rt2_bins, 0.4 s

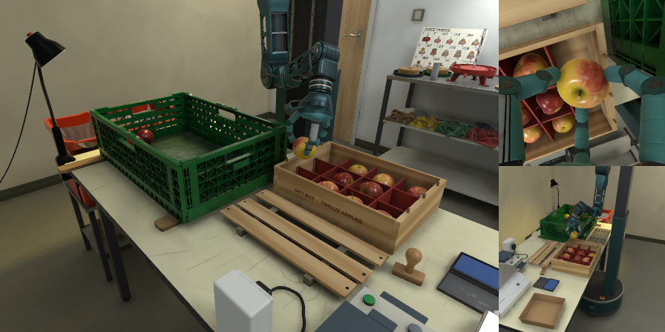R 208 271 171, 1 -21 -98, -69 -71 15, 59, tips 0 -37 152, 34 20 152, -32 19 152. Base. Camera 893 797 532, -59 -67 -45, -75 67 0

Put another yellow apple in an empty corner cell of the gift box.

0 129 128 118 128 128 128 178 128 128 128 128 128 128 128 128 128 128 128 128
